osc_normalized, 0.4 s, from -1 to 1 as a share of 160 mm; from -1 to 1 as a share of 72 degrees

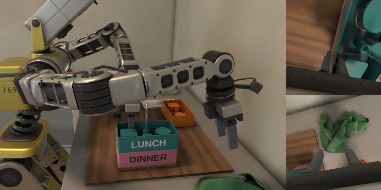R 574 -410 984, 25 0 -97, 0 -100 0, 56. L 343 -158 891, 0 0 -100, 0 -100 0, 15. Base. Camera 260 -951 1310, 15 93 -34, 99 -15 2

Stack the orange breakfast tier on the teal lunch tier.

[0.000, 0.000, 0.000, 0.000, 0.000, 0.000, -0.02, 0.003, -0.001, 0.132, 0.000, 0.000, 0.000, 0.73, 0.000, 0.000, 0.000]
